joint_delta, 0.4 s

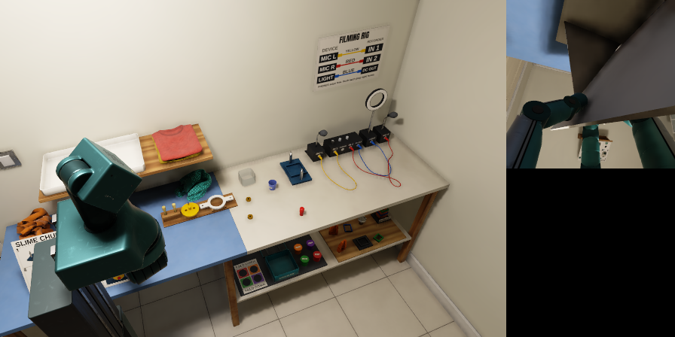R joints -110 41 66 17 -68 -139, -242 510 1046, -65 -17 -74, -4 -97 26, 6, tips 0 -13 154, 11 6 154, -7 4 153. Torso joints 788. Base. Camera 181 -584 2196, 25 69 -68, 93 -36 -2

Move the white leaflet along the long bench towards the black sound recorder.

R489462601487443528512t500527483i467482473m530483474 B500500500
